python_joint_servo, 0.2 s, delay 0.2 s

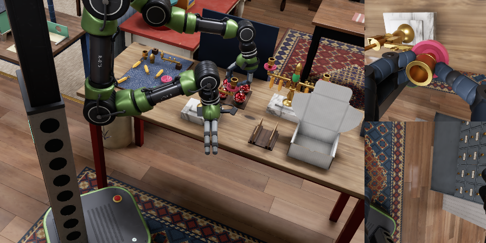R joints 21 -13 128 0 -103 100, 344 -413 309, -17 -61 -77, -51 -62 60, 126, tips 0 -75 146, 12 74 147, -12 74 147. L joints -26 45 40 11 -66 148, 649 -49 246, -18 26 -95, 54 -78 -32, 22, tips 0 19 144, 12 -19 146, -12 -21 146. Torso joints 822. Base. Camera -175 -1187 1221, 34 67 -66, 91 -42 5
right.servo_j([0.359, -0.222, 2.231, 0.004, -1.797, 1.738])
right.gripper.move(0.126)
right.move_thumb(0.000, -0.075, 0.146)
right.move_index(0.012, 0.074, 0.147)
right.move_middle(-0.012, 0.074, 0.147)
left.servo_j([-0.447, 0.789, 0.690, 0.197, -1.156, 2.574])
left.gripper.move(0.022)
left.move_thumb(0.000, 0.019, 0.144)
left.move_index(0.012, -0.019, 0.146)
left.move_middle(-0.012, -0.021, 0.146)
torso.move(0.822)
base.move(0.000, 0.000, 0.000)

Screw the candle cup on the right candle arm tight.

left.servo_j([-0.449, 0.779, 0.708, 0.383, -1.510, 1.535])
left.gripper.move(0.006)
left.move_thumb(0.000, 0.005, 0.139)
left.move_index(0.012, -0.008, 0.142)
left.move_middle(-0.012, -0.006, 0.141)
